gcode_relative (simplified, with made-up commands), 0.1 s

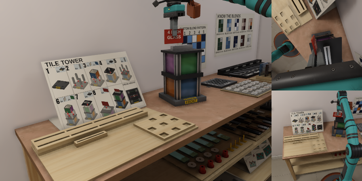R 667 79 343, 0 1 -100, 100 -9 0, 4. Base. Camera -189 709 371, 87 -42 -27, -45 -89 -5

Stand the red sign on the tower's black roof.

G91 G1 X7.2 Y-14.9 Z-0.7 A0.0 B-0.2 C-0.2 S0.0
